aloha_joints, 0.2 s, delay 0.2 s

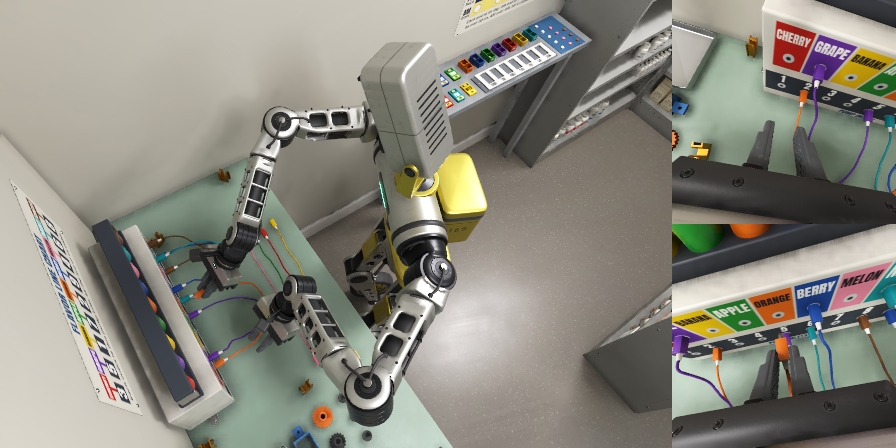R joints 99 -1 -111 73 -111 49 -117, 574 115 162, 57 28 -77, 44 -90 0, 14. L joints 109 54 -121 129 -129 82 -70, 447 263 157, 54 30 -78, 49 -87 0, 25. Torso joints 459. Base. Camera 349 559 1277, -11 -47 -88, -99 14 5
[1.901, 0.945, -2.108, 2.251, -2.249, 1.432, -1.214, 0.23, 1.729, -0.019, -1.931, 1.278, -1.935, 0.847, -2.043, 0.13, 0.459, 0.000, 0.000, 0.000]

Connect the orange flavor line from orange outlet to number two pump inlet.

[1.993, 1.044, -2.016, 2.292, -1.946, 1.595, -1.126, 0.23, 1.666, -0.089, -1.932, 1.104, -1.902, 0.806, -2.143, 0.00, 0.459, 0.000, 0.000, 0.000]
